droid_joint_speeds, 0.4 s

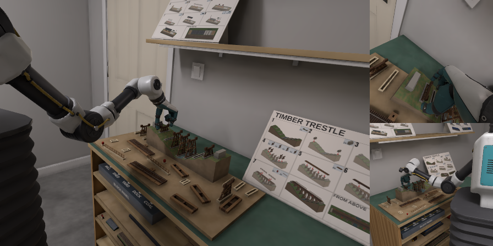R joints 36 5 76 -10 -77 22, 618 -310 117, 0 0 -100, 91 -42 0, 43, tips 15 7 124, 15 86 125, 6 44 73, -10 40 63, -21 39 58. Torso joints 410. Base. Camera -255 -702 462, 90 30 -32, 35 -93 9

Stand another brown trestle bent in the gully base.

[0.03, 0.00, 0.03, 0.00, -0.06, -0.01, 0.55, 0.000, 0.000, 0.000, 0.000, 0.000, 0.000, 0.000, 0.000, 0.000, 0.000, 0.001, 0.003, 0.000, -0.001, 0.003, 0.000, 0.000, 0.000, 0.000]
